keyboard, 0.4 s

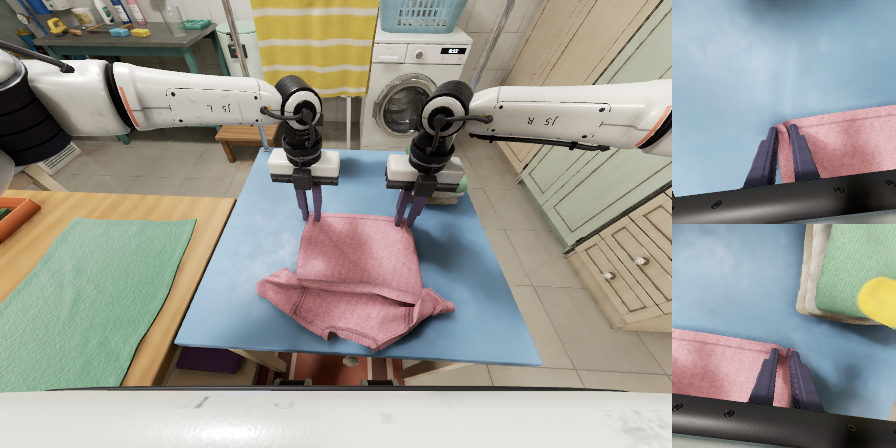R 161 413 333, 0 100 0, 100 0 -8, 18. L -58 413 351, 0 100 0, 100 0 -8, 18. Base. Head 0 52. Camera 1228, 0 79 61, 100 0 0

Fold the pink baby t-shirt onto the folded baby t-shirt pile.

R> a4 x11 L> d4 x12
